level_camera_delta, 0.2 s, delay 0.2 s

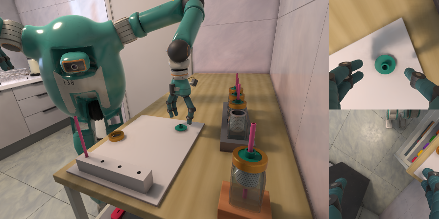R -507 35 474, 0 100 0, 97 0 25, 126, tips 0 -75 146, 12 74 147, -12 74 147. L 40 280 603, -1 100 1, 57 2 -82, 71, tips 0 44 145, 12 -44 147, -12 -44 147. Base. Camera 337, -3 38 93, 100 8 0

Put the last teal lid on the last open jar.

R500500500 L497511494498519498485t500491500i500508500m500509500
